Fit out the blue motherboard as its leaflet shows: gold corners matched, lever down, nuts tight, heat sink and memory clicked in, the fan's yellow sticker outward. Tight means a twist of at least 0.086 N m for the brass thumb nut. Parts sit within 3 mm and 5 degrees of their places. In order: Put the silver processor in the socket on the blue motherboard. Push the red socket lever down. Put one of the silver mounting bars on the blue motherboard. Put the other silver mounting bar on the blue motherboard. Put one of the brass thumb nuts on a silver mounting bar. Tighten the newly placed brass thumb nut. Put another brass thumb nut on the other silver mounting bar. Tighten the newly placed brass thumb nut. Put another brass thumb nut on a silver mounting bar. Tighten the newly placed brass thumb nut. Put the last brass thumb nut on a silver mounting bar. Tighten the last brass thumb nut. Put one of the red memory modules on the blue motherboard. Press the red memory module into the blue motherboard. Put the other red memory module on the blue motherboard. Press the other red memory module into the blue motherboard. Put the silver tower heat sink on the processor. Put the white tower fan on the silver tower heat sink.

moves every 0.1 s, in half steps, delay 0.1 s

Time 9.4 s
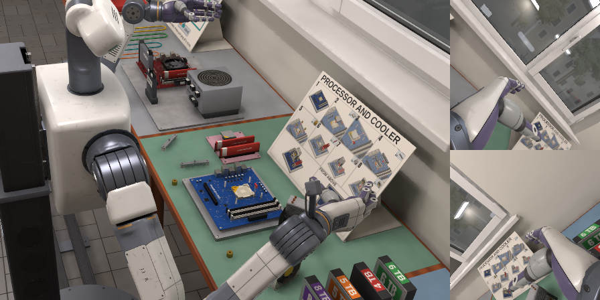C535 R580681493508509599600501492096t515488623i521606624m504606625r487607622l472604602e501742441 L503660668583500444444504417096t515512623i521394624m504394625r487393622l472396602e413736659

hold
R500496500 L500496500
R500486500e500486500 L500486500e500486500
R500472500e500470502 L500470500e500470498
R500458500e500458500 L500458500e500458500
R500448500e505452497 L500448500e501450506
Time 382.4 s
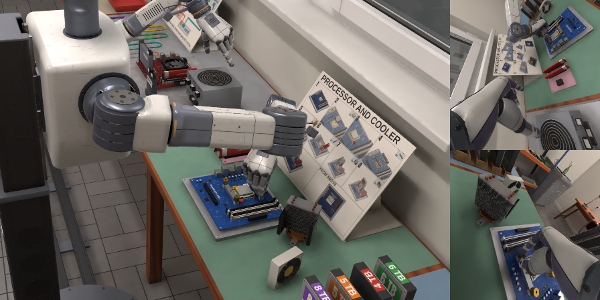C535 R549739558500600500458500409002t515535624i517557626m506545563r490543556l478542551e547661509 L515690659525594523431500573065t515507624i515399625m506456574r490460566l479461560e424693667

hold
R500500502500516500500
R500500502500532500500
R500500502500538500500
R500500502500540500500
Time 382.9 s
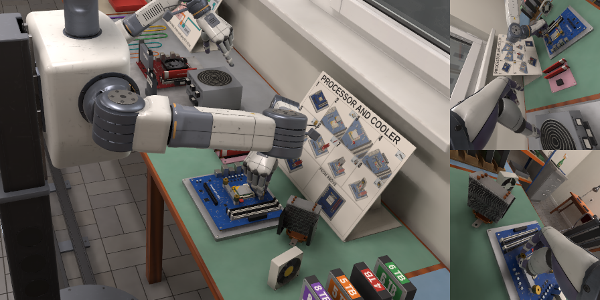C535 R549739558500600500445500417002t515534624i517557626m506545563r490543556l478542551e547662508 L515690659525594523431500573065t515507624i515399625m506456574r490460566l479461560e424693667

R500500502500540500500
R500500502502536500500
R500500502502524500500
hold
Rt506522491i503478490l500500499
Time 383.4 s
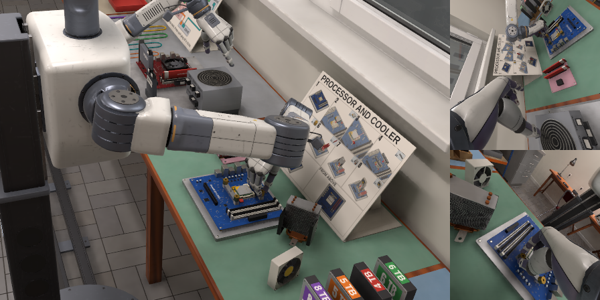C535 R549739558500600500423500436002t515534624i517557626m506545563r490543556l478542551e548664505 L515690659525594523431500573065t515507624i515399625m506456574r490460566l479461560e424693667

hold
R500500502500502500500
R500500502500516500500
R500498502500530500500
R500498502500538500500
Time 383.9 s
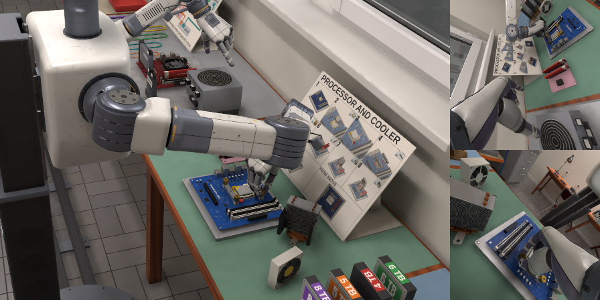C535 R549739558500600500419500442002t515534624i517557626m506545563r490543556l478542551e548664503 L515690659525594523431500573065t515507624i515399625m506456574r490460566l479461560e424693667

R500500502502540500500
R498500501502540499500
R498498501500536498500e504494474
R500498502500524500500t507523492
hold
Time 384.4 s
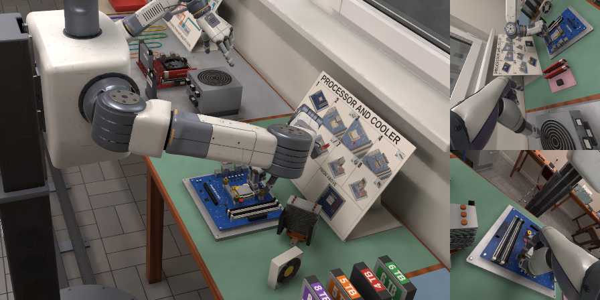C535 R549739558501600500404500472002t514534624i517557625m506545563r490543556l478542551e549664497 L515690659525594523431500573065t515507624i515399625m506456574r490460566l479461560e424693667

hold
R500500502
R500500502500502500500t509523491i503479491
R500500502500516500500
R500500502500530500500
R500500500500538500500
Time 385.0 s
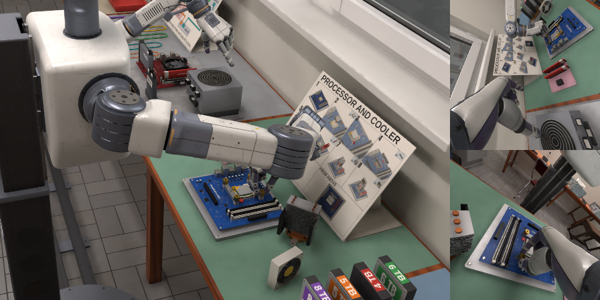C535 R549739559500600499401500485002t515534624i518557626m506545563r490543556l478542551e549665495 L515690659525594523431500573065t515507624i515399625m506456574r490460566l479461560e424693667

R500500500502540500500
R498500501502540500500
R498500501500538500500
R500500502500524500500t510524491
hold
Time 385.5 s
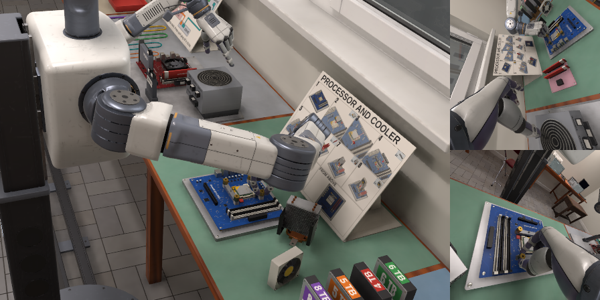C535 R549739558500600500401500515002t513534624i518556626m506545563r490543556l478542551e549665487 L515690659525594523431500573065t515507624i515399625m506456574r490460566l479461560e424693667

Rt512524491
hold
R500500500500504500500
R500500500500516500500t513524490
R500500502500530500500
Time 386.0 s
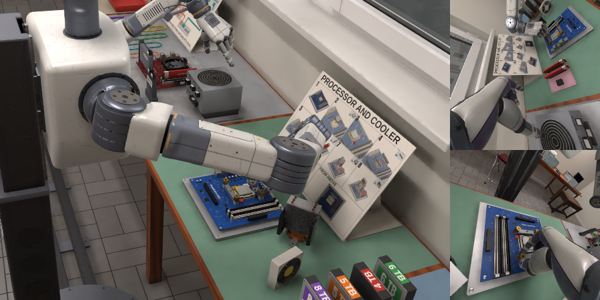C535 R549739559500600500402500521002t513534624i518556626m506545563r490543556l478542551e549665485 L515690659525594523431500573065t515507624i515399625m506456574r490460566l479461560e424693667

R498500500500538500500
R498500500500542500500
R498500500500542500500
R498500501502538500500
R501498504502524499500
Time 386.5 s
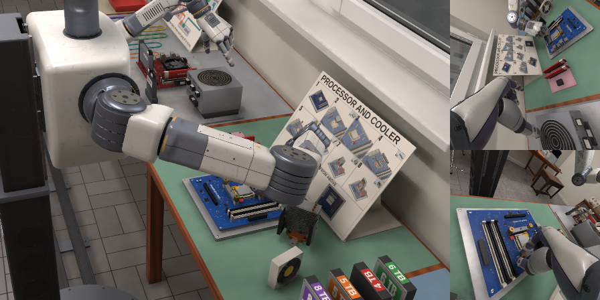C535 R547739559499600500417500555000t527550618i518551624m506545563r490543556l478542551e548665476 L515690659525594523431500573065t515507624i515399625m506456574r490460566l479461560e424693667

Rt492507498i502483492
Rl501500500
Ri502482492
R510496500t492504498i503484493
R510490500t489491505i499504501m500499511r500497510l501497509
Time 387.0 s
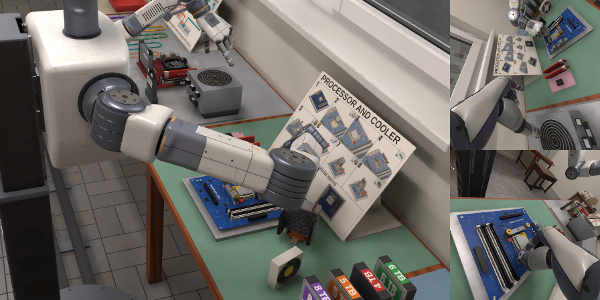C535 R547739559500600500418500557000t526550619i517551625m506545563r490543556l478542551e547665475 L515690659525594523431500573065t515507624i515399625m506456574r490460566l479461560e424693667

R508482500t489492505
R508482502
Rt490492502i500498499
Rt492499500i501492498m500500499r500500499l500500499
R508498502t493504498i502488496m500500497r500500497l501500497
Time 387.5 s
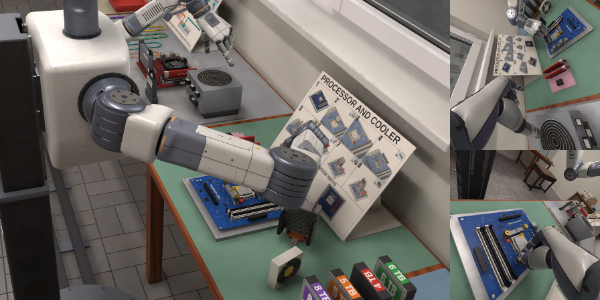C535 R547736558500600500418500557000t524546622i516554625m506544573r490540565l479539559e547664474 L515690659525594523431500573065t515507624i515399625m506456574r490460566l479461560e424693667

R502500500500500500500
Rm500500497r500500497l501501497
Rt492501500i501493498m500500497r500500497
Rt493503499i502492497m500500497l500500498
Rt493504499i502491497m500500497r500500497l500500498
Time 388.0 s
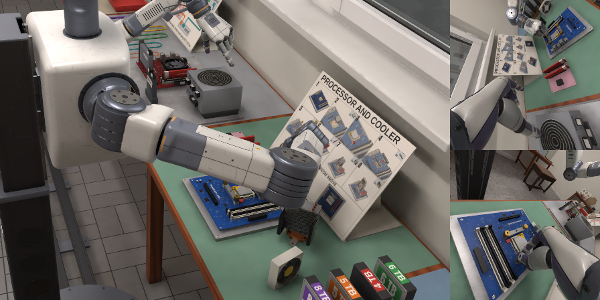C535 R547736558499600500418499557000t523545623i517553625m506544569r490540561l479540555e547664474 L515690659525594523431500573065t515507624i515399625m506456574r490460566l479461560e424693667

R504498501t492498500i500497499m500500497l500500498
R508490502500498498500i500498499r500501499l500501499
R510486500t493498500m500500499r500502500
Rt494500499i500496499m500500501l500501501
Rt496500499i500497499l500500501
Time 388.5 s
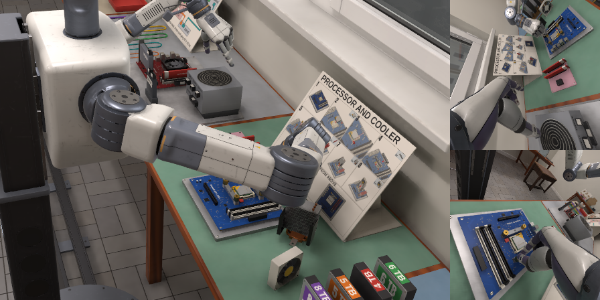C535 R549734559500600500418500557000t519542623i516554625m506544566r490541559l479540554e548663474 L515690659525594523431500573065t515507624i515399625m506456574r490460566l479461560e424693667

R500500500500498500500r500500501
Rm500500501
hold
Rt498500500i500499500m500500501l501500501
Rt498495501i499505501m500500502r500500502l500500502
Rt498488501i498511500m500501504
Rt499487501i498512500r500500502
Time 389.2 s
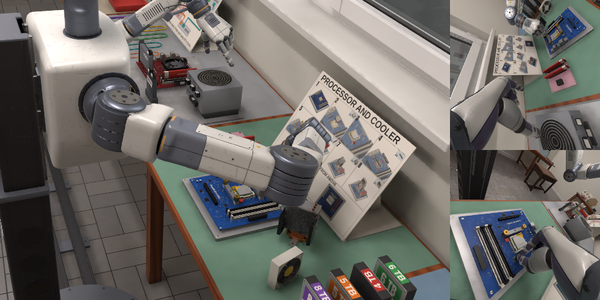C535 R549734559500600500417500556000t516536624i516557626m506544570r490541562l478540556e548663474 L515690659525594523431500573065t515507624i515399625m506456574r490460566l479461560e424693667

Ri499509500m500500502r500500502l500500502
Rm500500502
Rt500499500r500500502
Rm500500501r500500502l500500501
Rm500499501
Rr500499501
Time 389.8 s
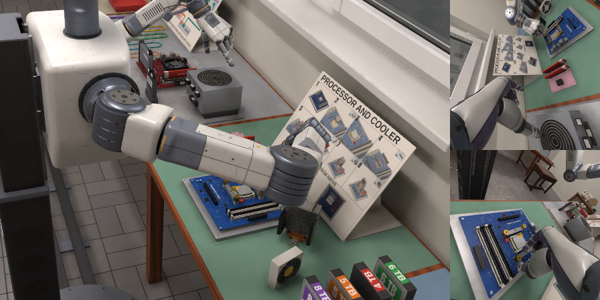C535 R549734559500600500417500556013t515527624i515566626m506544574r490540566l479539559e548663474 L515690659525594523431500573065t515507624i515399625m506456574r490460566l479461560e424693667

Rm500499501r500499501l501499501
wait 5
R500500500500486500500
R500500500500464500500
R500502502500436500500
R500502502498408500500
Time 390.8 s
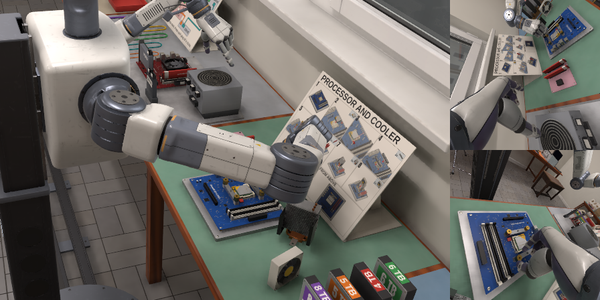C535 R549734558500600501406500534013t515527624i515566626m506544574r490540566l479539559e548664480 L515690659525594524431500573065t515507624i515399625m506456574r490460566l479461560e424693667

R500500502498394500500
R500498500500388500500
R500498500500386500500
R500498500499388498500
R500500500499398498500e495474565
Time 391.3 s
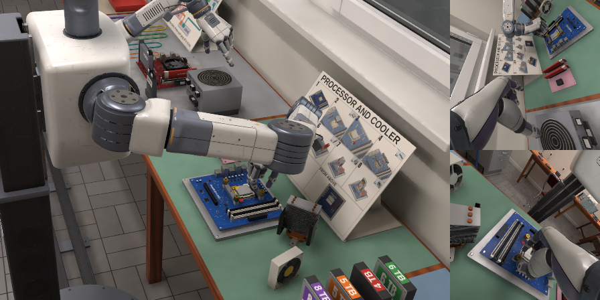C535 R548734558500600501426501433013t515527624i515566626m506544574r490540566l479539559e548662502 L515690659525594524431500573065t515507624i515399625m506456574r490460566l479461560e425693667

R500500500498416500500e496460552
R502504500498442500500
R502512499498466500500
R503520497498478500500
R503522497500482500500
